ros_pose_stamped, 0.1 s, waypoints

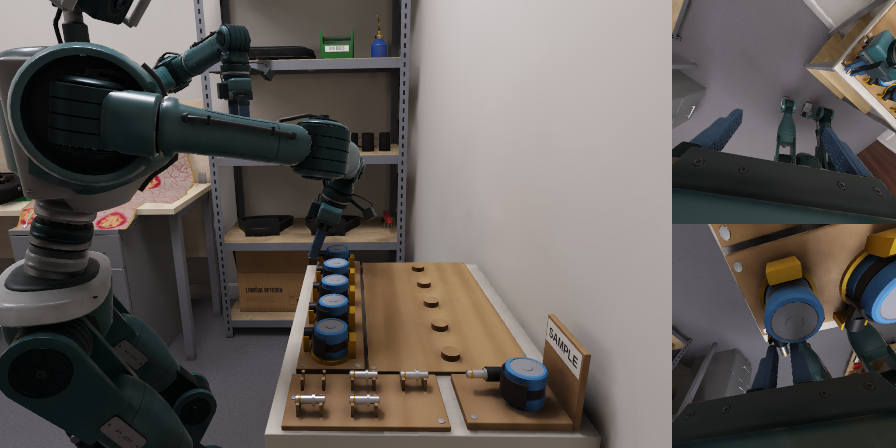R 439 19 39, -34 16 -93, -42 -91 0, 17. L 331 217 301, 0 0 -100, 0 -100 0, 110. Base. Camera 104 -907 387, 37 89 -28, 92 -39 -2
right_pose: {position: {x: 0.4392, y: 0.0188, z: 0.0390}, orientation: {x: -0.959, y: 0.211, z: 0.186, w: 0.043}}
right_gripper: {position: 0.0174}
left_pose: {position: {x: 0.3305, y: 0.2171, z: 0.3011}, orientation: {x: 1.000, y: 0.000, z: 0.000, w: 0.000}}
left_gripper: {position: 0.1100}
base: {forward: 0.0000, left: 0.0000, turn_left: 0.000}

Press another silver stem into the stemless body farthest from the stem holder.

right_pose: {position: {x: 0.4388, y: 0.0168, z: 0.0502}, orientation: {x: -0.959, y: 0.214, z: 0.183, w: 0.043}}
right_gripper: {position: 0.0181}
left_pose: {position: {x: 0.3309, y: 0.2168, z: 0.3008}, orientation: {x: 1.000, y: 0.000, z: 0.000, w: 0.000}}
base: {forward: -0.0001, left: -0.0001, turn_left: 0.000}
